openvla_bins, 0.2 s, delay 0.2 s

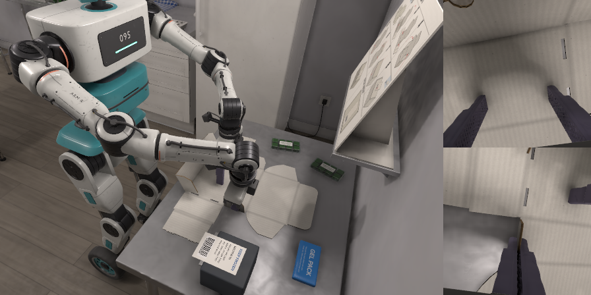R 43 176 905, -5 60 80, 38 -73 57, 2. L 16 84 1036, -4 77 64, 42 -57 71, 90. Base. Camera 741, 5 -77 -64

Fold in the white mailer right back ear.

125 124 126 118 146 106 0 128 128 128 128 128 128 179 128 128 128
